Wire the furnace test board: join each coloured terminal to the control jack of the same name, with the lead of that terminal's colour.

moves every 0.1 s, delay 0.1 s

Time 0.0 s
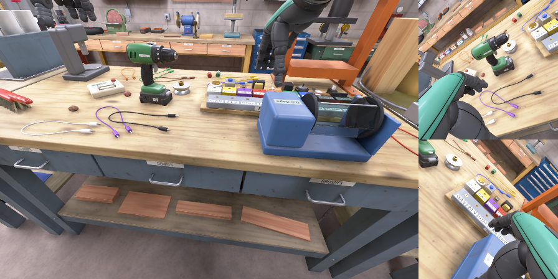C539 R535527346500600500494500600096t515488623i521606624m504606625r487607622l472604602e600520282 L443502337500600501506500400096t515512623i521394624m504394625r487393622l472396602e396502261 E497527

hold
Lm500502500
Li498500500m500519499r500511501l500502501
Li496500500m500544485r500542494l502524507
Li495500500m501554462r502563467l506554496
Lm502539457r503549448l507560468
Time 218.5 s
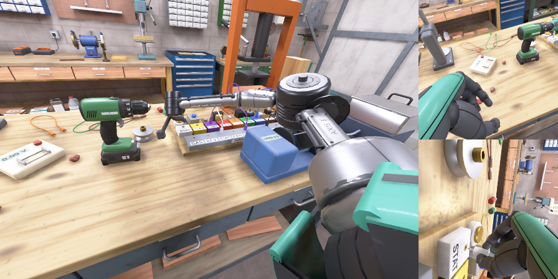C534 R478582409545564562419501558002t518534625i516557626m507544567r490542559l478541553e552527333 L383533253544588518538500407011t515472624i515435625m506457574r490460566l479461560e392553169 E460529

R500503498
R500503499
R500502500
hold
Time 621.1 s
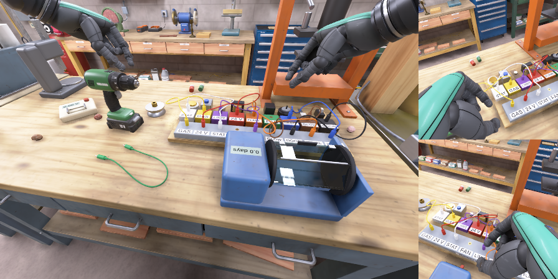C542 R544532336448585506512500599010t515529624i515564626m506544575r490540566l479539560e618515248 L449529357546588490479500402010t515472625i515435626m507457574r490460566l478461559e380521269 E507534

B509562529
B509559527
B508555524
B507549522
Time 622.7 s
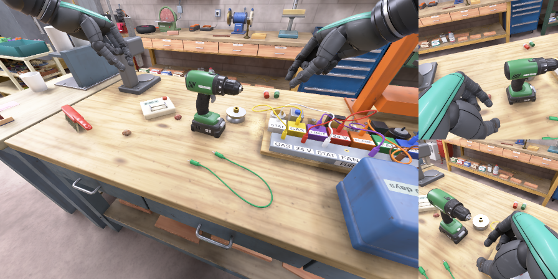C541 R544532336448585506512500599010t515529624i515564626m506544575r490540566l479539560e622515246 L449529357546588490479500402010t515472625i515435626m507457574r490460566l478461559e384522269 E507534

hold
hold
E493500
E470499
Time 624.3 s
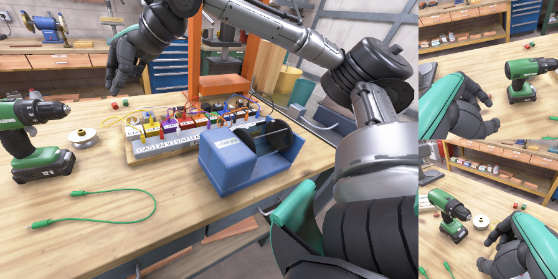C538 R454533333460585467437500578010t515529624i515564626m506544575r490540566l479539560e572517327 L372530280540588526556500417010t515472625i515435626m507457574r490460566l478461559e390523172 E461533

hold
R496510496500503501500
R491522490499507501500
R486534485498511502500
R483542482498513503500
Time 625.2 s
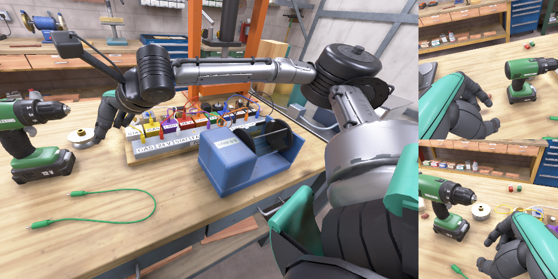C538 R443560323447582477461500592010t515529624i515564626m506544575r490540566l479539560e564519330 L372530280540588526556500417010t515472625i515435626m507457574r490460566l478461559e390523172 E461533

R486548484499515503500e462515508
R489546487499514503500e463519506
R492537491499512503500e471517504
R496526495500508503500e479513501
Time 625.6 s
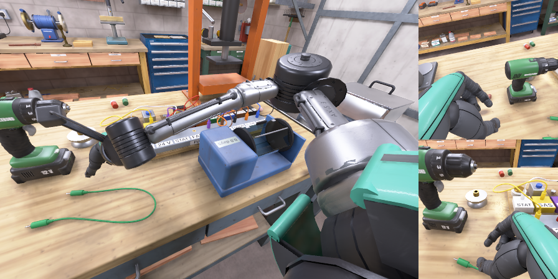C538 R437581316439579489483500599010t515529624i515564626m506544575r490540566l479539560e545526334 L372530280540588526556500417010t515472625i515435626m507457574r490460566l478461559e390522172 E461533

R499514498500504501500
R500504499
hold
hold
R491507497501500500500
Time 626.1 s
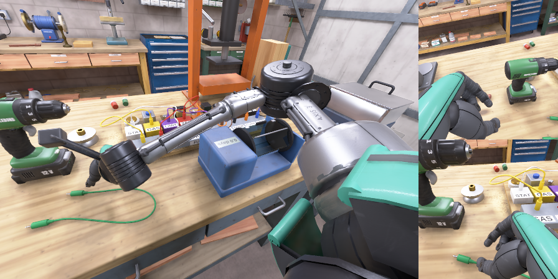C538 R436585316438578491486500599010t515529624i515564626m506544575r490540566l479539560e542528334 L372530280540588526556500417010t515472625i515435626m507457574r490460566l478461559e390523172 E461533

R481515495502500500500
R476521494502500500500
R477522495502500501500e471511495
R485519496
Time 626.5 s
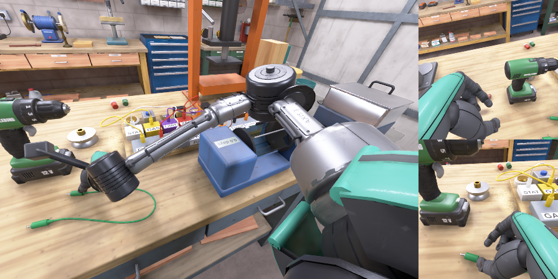C538 R428592314438578493486498599010t515529624i515564626m506544575r490540566l479539560e531533333 L372530280540588526556500417010t515472625i515435626m507457574r490460566l478461559e390522172 E461533

R494514498501500500500
R499511499
R500508501
hold
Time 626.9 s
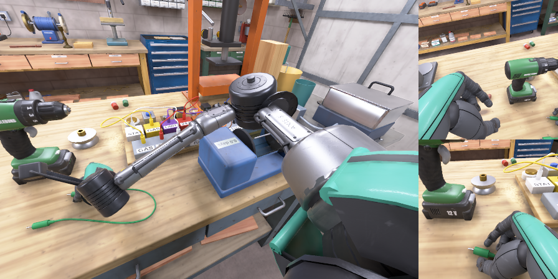C538 R425598314438578494486497599010t515529624i515564626m506544575r490540566l479539560e528535332 L372530280540588526556500417010t515472625i515435626m507457574r490460566l478461559e390523172 E461533

R500504500
Rt497500500
hold
Rt496499500
R500505500
Rt497502500i501497500
Rt498504500i501494500
hold
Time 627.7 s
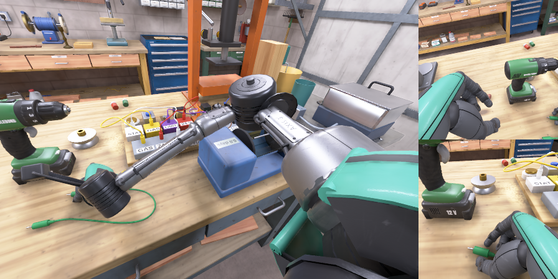C538 R425598314438578494486496599009t517530624i516563626m506544575r490540566l479539560e528536332 L372530280540588526556500417010t515472625i515435626m507457574r490460566l478461559e390523172 E461533

Rt497504500i500494500
Rt497505500i500494500
Rt497505500i500493500
Rt497502499i500496499
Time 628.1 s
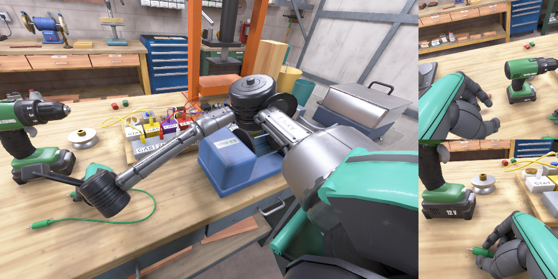C538 R425598314437578494486496599004t518532625i516558627m506544575r490540566l479539560e528536332 L372530280540588526556500417010t515472625i515435626m507457574r490460566l478461559e390523172 E461533

R500506500t498506498i501493497m500500499r500500499l500500499
Rt498511496i502489495m500500497r500500497l500500497
Rt498513496i502487495l501500497
R500504500i502488496m500500497r500500497
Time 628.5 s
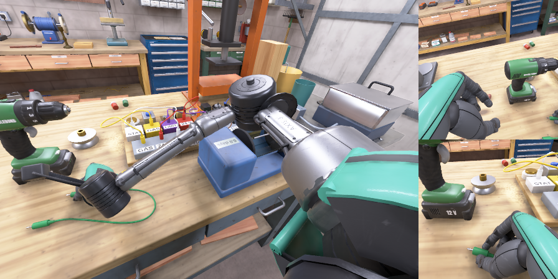C538 R425598314437578494486496599002t518533625i516556626m506544573r490540564l478539558e528536332 L372530280540588526556500417010t515472625i515435626m507457574r490460566l478461559e390523172 E461533

R500499500m500500497r500500497l501501497
R500493500m500500497r500500497
R500487500e501491500
R500484500t500509497i501492497m500500497r500500497l500500498e501489500
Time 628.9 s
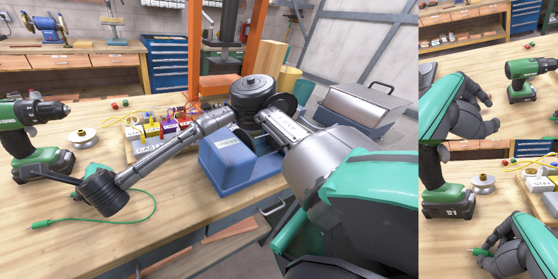C538 R425597314438578494486497599002t516533624i516556626m507544569r490540561l479540555e528534332 L372530280540588526556500417010t515472625i515435626m507457574r490460566l478461559e390523172 E461533

R501485500t501506498i501495498m500500497l500500498
R501487499r500501499l500501499
R500492500t501506499i501494498r499502500
Rt501506499
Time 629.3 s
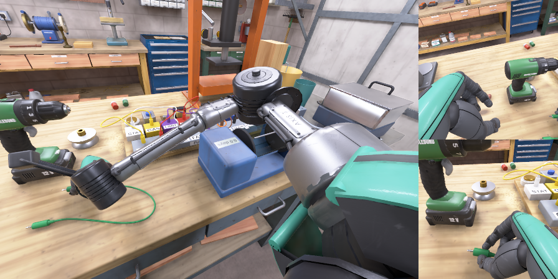C538 R425591314438578494486497599002t516533624i516557626m507544566r490540559l479540553e529532332 L372530280540588526556500417010t515472625i515435626m507457574r490460566l478461559e390523172 E461533

R500499500
hold
hold
hold
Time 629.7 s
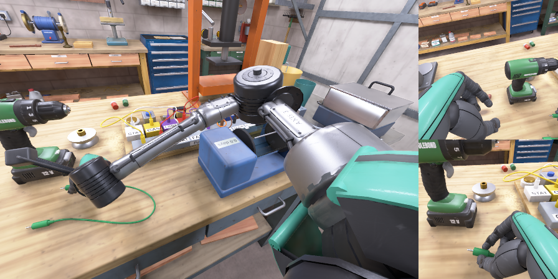C538 R425590314438578494486497599003t516533625i516557626m507544566r490542559l479541553e529532332 L372530280540588526556500417010t515472625i515435626m507457574r490460566l478461559e390523172 E461533

R503492503501499497500
R506483507501498492500
R509474511502496488500e509476499
R512470514503495485500t502507498m500500501l500499501e511471498
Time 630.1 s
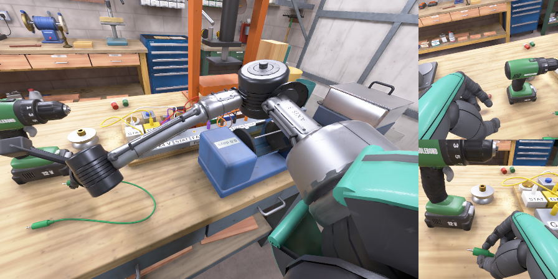C538 R428584316447584494483496598003t516533625i516557626m507544566r490542559l479541553e532526332 L372530280540588526556500417010t515472625i515435626m507457574r490460566l478461559e390523172 E461533

R515469516504494484500e513471497
R516471517504494483500t501506498e512477496 Le500499500
R518474519504494483500e510482496
R520479520505494483500e510483496
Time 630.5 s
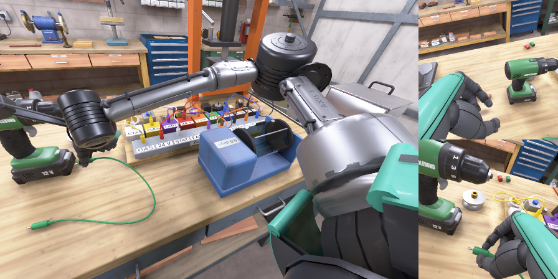C538 R436572324469595495473496596002t518533624i516557626m507544567r490542559l478540554e537515331 L372530280540588526556500417010t515472625i515435626m507457574r490460566l478461559e390523172 E461533

R521484522506494483500
R522486523506495483500t501507498
R525492524506495483500
R527494525507494483500
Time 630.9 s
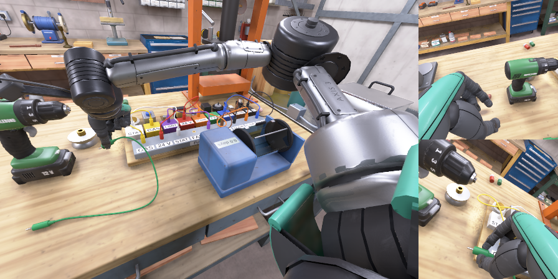C538 R446567334494600502464496593002t518533624i516557626m507544567r490542559l478540554e542511330 L372530280540588526556500417010t515472625i515435626m507457574r490460566l478461559e390523172 E461533

R528497526507494484500t500506499
R527498526508494484500e511494498
R528499526508495484500e510495498
R528498526509495484500t499507498i501493498e512495498
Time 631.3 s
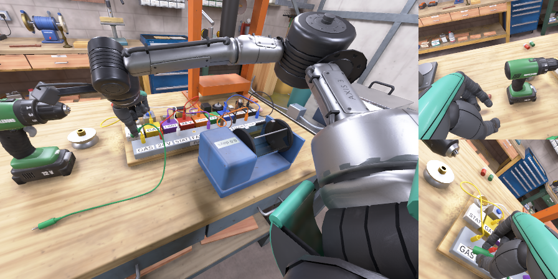C538 R458566344515598512456495590002t518533625i516557626m507544567r490542559l478540554e546510329 L372530280540588526556500417010t515472625i515435626m507457574r490460566l478461559e390523172 E461533

R528499526509494485500t499506498i501494498
R528499525509494485500
R528500525509495485500
R527500525510495486500e511498498
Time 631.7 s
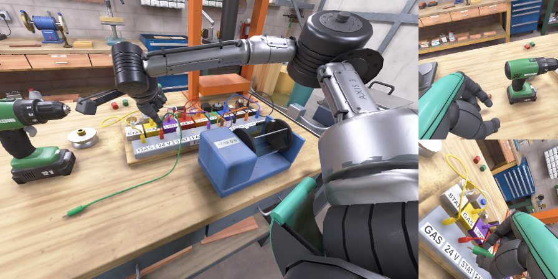C538 R472565358537589529447495584002t518533624i516557626m507544567r490542559l478540554e553509329 L372530280540588526556500417010t515472625i515435626m507457574r490460566l478461559e390523172 E461533

R527501525510495486500
R526501524510495486500
R525503524509495487500
R523505523509496488500e514512502
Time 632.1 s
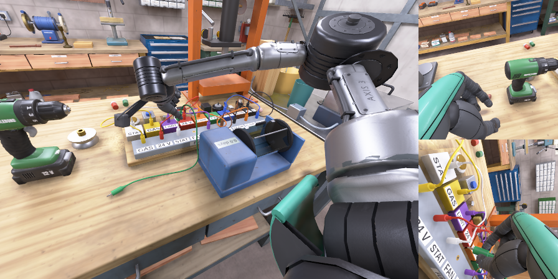C538 R483565368549576542440495580002t518533624i516557626m507544567r490542559l478540554e557509328 L372530280540588526556500417010t515472625i515435626m507457574r490460566l478461559e390523172 E461533

R521508522509496490500e513517503
R518512520508496491500e511521504
R511518512506497494500
R505522505
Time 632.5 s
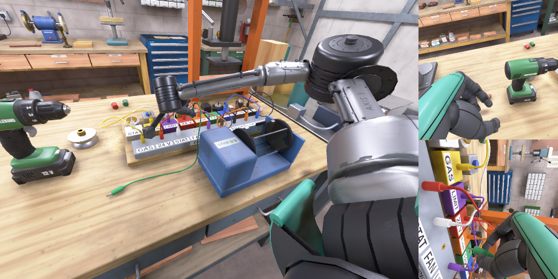C538 R491569377557563553435494576002t518533624i516557626m507544567r490542559l478540554e562516329 L372530280540588526556500417010t515472625i515435626m507457574r490460566l478461559e390523172 E461533

R501523500e499516504
R500519500
R500512500
hold
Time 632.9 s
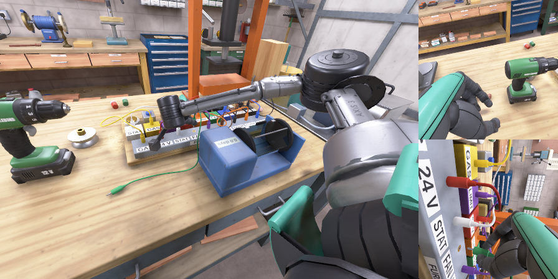C538 R492578378557561555434494575002t518533624i516557626m507544567r490542559l478540554e562522331 L372530280540588526556500417010t515472625i515435626m507457574r490460566l478461559e390523172 E461533

hold
hold
hold
R500500500498500498500
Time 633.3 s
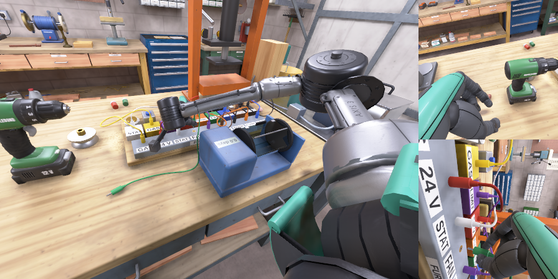C538 R492578378557562555434494575002t518533624i516557626m507544567r490542559l478540554e562522331 L372530280540588526556500417010t515472625i515435626m507457574r490460566l478461559e390523172 E461533

R500500500496500497500
R500500500495500497500
R501501500495500498500
R501503500497500498500
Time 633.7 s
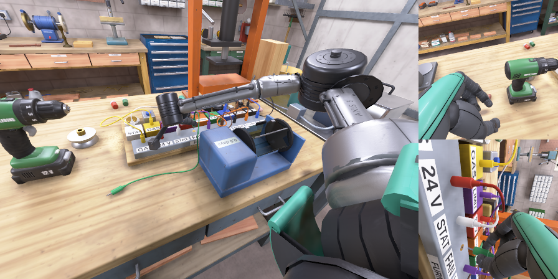C538 R492578377559563551434501575002t518533624i516557626m507544567r490542559l478540554e561521331 L372530280540588526556500417010t515472625i515435626m507457574r490460566l478461559e390523172 E461533

R501504500498500499500
R500503500
hold
hold
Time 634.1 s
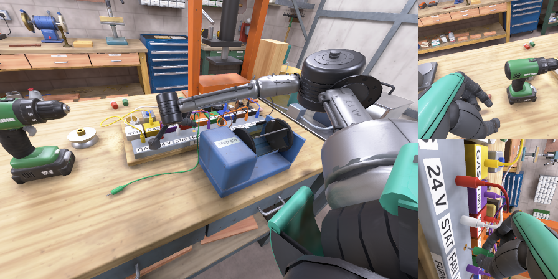C538 R492580378560563549434503575002t518533624i516557626m507544567r490542559l478540554e561522331 L372530280540588526556500417010t515472625i515435626m507457574r490460566l478461559e390523172 E461533

hold
R501501501
R501502501
R500504500
R500504500t498505498i501493498
R500503500
